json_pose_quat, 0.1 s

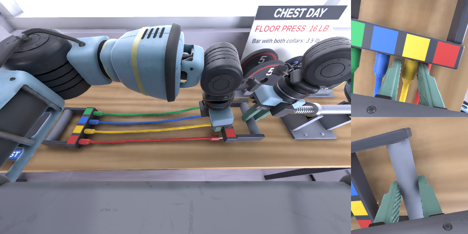R 428 -254 54, 1 19 -98, 1 -98 -19, 26. L 405 -134 53, 0 -26 -97, -100 -2 0, 24. Base. Head 0 57. Camera 215 0 390, 54 0 -84, 0 -100 0
{"right": {"position": [0.428, -0.254, 0.054], "rotation": [0.097, -0.995, -0.006, -0.004], "gripper": 0.026}, "left": {"position": [0.405, -0.134, 0.053], "rotation": [0.090, 0.709, -0.693, 0.092], "gripper": 0.024}, "base": [0.000, 0.000, 0.000], "head": [-0.001, 1.000]}

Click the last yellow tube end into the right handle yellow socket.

{"right": {"position": [0.427, -0.254, 0.055], "rotation": [0.100, -0.995, -0.006, -0.004], "gripper": 0.001}, "left": {"position": [0.405, -0.135, 0.054], "rotation": [0.091, 0.709, -0.693, 0.092], "gripper": 0.032}, "head": [-0.003, 0.999]}
